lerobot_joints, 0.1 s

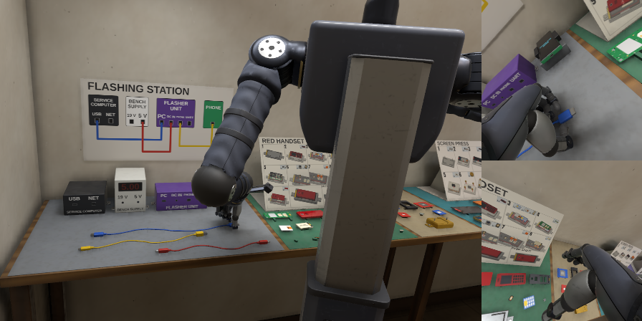R joints 70 44 -76 125 -137 89 -104, 492 -130 1115, 0 0 -100, 100 0 0, 96, tips 15 -12 123, 21 106 124, 4 106 125, -13 107 122, -28 104 102. L joints -39 13 3 116 -14 -47 45, 276 327 803, 0 0 -100, -87 -49 0, 15, tips 17 -26 106, 17 -69 108, 6 -43 74, -10 -40 66, -21 -39 60. Torso joints 851. Base. Camera -783 142 1341, 95 15 -27, 18 -98 8
{"right_j1.pos": 70.4, "right_j2.pos": 44.4, "right_j3.pos": -76.1, "right_j4.pos": 125.2, "right_j5.pos": -137.5, "right_j6.pos": 89.4, "right_j7.pos": -103.9, "right_grip.pos": 100, "right_thumb_x.pos": 14.9, "right_thumb_y.pos": -12.0, "right_thumb_z.pos": 123.1, "right_index_x.pos": 21.1, "right_index_y.pos": 105.6, "right_index_z.pos": 124.2, "right_middle_x.pos": 4.0, "right_middle_y.pos": 106.3, "right_middle_z.pos": 125.3, "right_ring_x.pos": -12.5, "right_ring_y.pos": 106.7, "right_ring_z.pos": 121.6, "right_little_x.pos": -28.2, "right_little_y.pos": 104.4, "right_little_z.pos": 102.2, "left_j1.pos": -39.4, "left_j2.pos": 13.4, "left_j3.pos": 2.9, "left_j4.pos": 115.6, "left_j5.pos": -13.5, "left_j6.pos": -47.0, "left_j7.pos": 45.3, "left_grip.pos": 16, "left_thumb_x.pos": 17.0, "left_thumb_y.pos": -25.7, "left_thumb_z.pos": 106.3, "left_index_x.pos": 17.0, "left_index_y.pos": -68.6, "left_index_z.pos": 107.7, "left_middle_x.pos": 6.3, "left_middle_y.pos": -43.5, "left_middle_z.pos": 74.1, "left_ring_x.pos": -9.6, "left_ring_y.pos": -40.4, "left_ring_z.pos": 66.4, "left_little_x.pos": -21.2, "left_little_y.pos": -39.1, "left_little_z.pos": 59.8, "t1.pos": 851.3, "forward.pos": 0.0, "left.pos": 0.0, "turn_left.pos": 0.0}

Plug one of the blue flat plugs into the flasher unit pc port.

{"right_j1.pos": 70.3, "right_j2.pos": 44.4, "right_j3.pos": -76.1, "right_j4.pos": 125.2, "right_j5.pos": -137.5, "right_j6.pos": 89.4, "right_j7.pos": -103.9, "right_grip.pos": 100, "right_thumb_x.pos": 14.9, "right_thumb_y.pos": -12.0, "right_thumb_z.pos": 123.1, "right_index_x.pos": 21.1, "right_index_y.pos": 105.6, "right_index_z.pos": 124.2, "right_middle_x.pos": 3.9, "right_middle_y.pos": 106.3, "right_middle_z.pos": 125.3, "right_ring_x.pos": -12.6, "right_ring_y.pos": 106.7, "right_ring_z.pos": 121.6, "right_little_x.pos": -28.2, "right_little_y.pos": 104.3, "right_little_z.pos": 102.2, "left_j1.pos": -39.3, "left_j2.pos": 14.0, "left_j3.pos": 2.3, "left_j4.pos": 115.2, "left_j5.pos": -14.0, "left_j6.pos": -46.8, "left_j7.pos": 46.4, "left_grip.pos": 16, "left_thumb_x.pos": 17.3, "left_thumb_y.pos": -25.5, "left_thumb_z.pos": 106.5, "left_index_x.pos": 17.2, "left_index_y.pos": -68.4, "left_index_z.pos": 108.2, "left_middle_x.pos": 6.3, "left_middle_y.pos": -43.5, "left_middle_z.pos": 74.2, "left_ring_x.pos": -9.6, "left_ring_y.pos": -40.1, "left_ring_z.pos": 66.2, "left_little_x.pos": -20.9, "left_little_y.pos": -39.2, "left_little_z.pos": 60.1, "t1.pos": 852.0, "forward.pos": 0.1, "left.pos": 0.0, "turn_left.pos": 0.0}
